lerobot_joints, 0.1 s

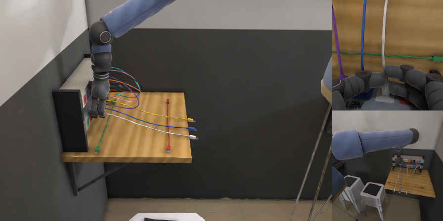R joints 89 45 -119 76 -58 -4 34, 878 -503 955, 13 -11 -98, 4 99 -11, 0, tips 0 -13 159, 15 2 160, -15 13 161. Torso joints 932. Base. Camera 593 595 1557, 0 -88 -47, -100 -1 1
{"j1.pos": 88.9, "j2.pos": 45.3, "j3.pos": -118.8, "j4.pos": 75.9, "j5.pos": -58.1, "j6.pos": -3.8, "j7.pos": 34.3, "grip.pos": 0, "thumb_x.pos": 0.0, "thumb_y.pos": -13.3, "thumb_z.pos": 159.3, "index_x.pos": 15.2, "index_y.pos": 2.3, "index_z.pos": 159.8, "middle_x.pos": -15.2, "middle_y.pos": 12.6, "middle_z.pos": 160.8, "t1.pos": 932.0, "forward.pos": 0.0, "left.pos": 0.0, "turn_left.pos": 0.0}

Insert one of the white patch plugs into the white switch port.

{"j1.pos": 88.6, "j2.pos": 44.0, "j3.pos": -118.5, "j4.pos": 73.6, "j5.pos": -58.9, "j6.pos": -2.6, "j7.pos": 34.6, "grip.pos": 0, "thumb_x.pos": 0.0, "thumb_y.pos": 6.2, "thumb_z.pos": 145.6, "index_x.pos": 15.2, "index_y.pos": -12.2, "index_z.pos": 149.6, "middle_x.pos": -15.2, "middle_y.pos": -5.0, "middle_z.pos": 150.6, "t1.pos": 931.6, "forward.pos": 0.1, "left.pos": 0.0, "turn_left.pos": 0.0}
